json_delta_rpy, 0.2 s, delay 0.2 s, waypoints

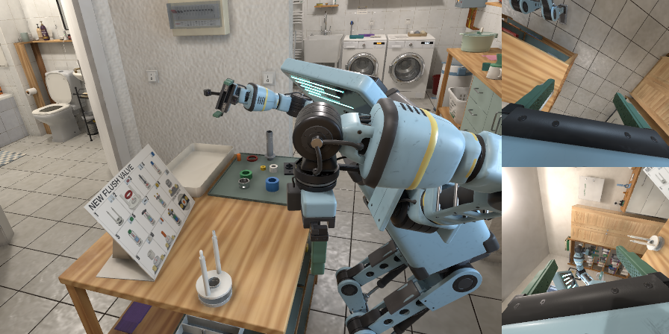R 590 -224 1221, 6 98 18, 40 14 -91, 110. L 349 470 1161, 0 0 -100, 0 100 0, 110. Base. Camera 415 926 1553, 7 -88 -47, -100 -4 -6

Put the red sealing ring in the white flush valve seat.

{"right": {"position": {"x": 5.0, "y": -109.9, "z": -50.0}, "rotation": {"roll": -19.6, "pitch": -27.5, "yaw": -4.0}}, "left": {"position": {"x": -0.1, "y": 0.0, "z": -0.4}}, "base": {"forward": 0.1, "left": 0.3, "turn_left": 0.0}}
